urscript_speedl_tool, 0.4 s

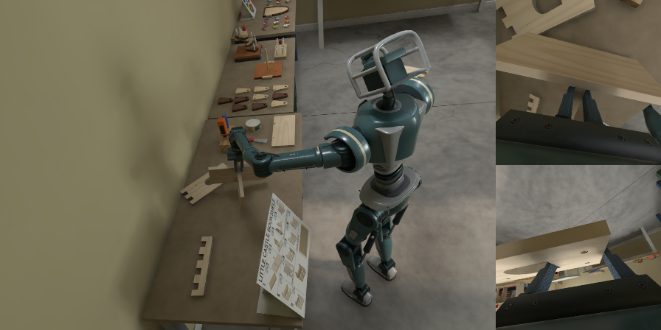R 591 1112 1890, 45 70 55, -77 0 64, 84. L -252 1183 1233, -16 98 -14, 98 18 13, 18. Base. Camera 1386, -12 68 72, 99 17 0

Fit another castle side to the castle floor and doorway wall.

speedl(in_tool([0.000, 0.000, 0.000, 0.00, 0.00, 0.00]), a=5) # right
rq_move(82) # right
speedl(in_tool([-0.073, -0.104, 0.059, -0.26, 0.13, -0.66]), a=5) # left
rq_move(254) # left
set_base([0.000, 0.000, 0.000])
